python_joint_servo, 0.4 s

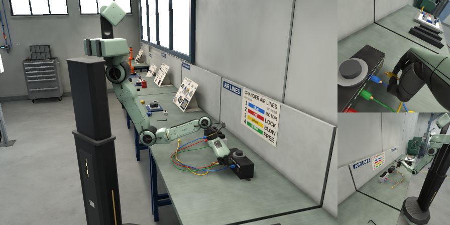R joints 55 17 96 -20 -85 67, 385 -522 79, 31 -3 -95, -47 -87 -12, 1, tips 24 41 128, 24 68 132, 8 54 75, -13 52 67. Torso joints 725. Base. Camera -817 -1240 848, 68 66 -32, 69 -73 -3
arm.servo_j([0.965, 0.295, 1.667, -0.353, -1.489, 1.163])
arm.gripper.move(0.001)
arm.move_thumb(0.024, 0.041, 0.128)
arm.move_index(0.024, 0.068, 0.132)
arm.move_middle(0.008, 0.054, 0.075)
arm.move_ring(-0.013, 0.052, 0.067)
torso.move(0.725)
base.move(0.000, 0.000, 0.000)

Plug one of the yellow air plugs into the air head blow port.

arm.servo_j([0.972, 0.409, 1.400, -0.414, -1.448, 1.186])
arm.gripper.move(0.000)
arm.move_thumb(0.026, 0.061, 0.117)
arm.move_index(0.028, 0.048, 0.119)
arm.move_middle(0.008, 0.053, 0.075)
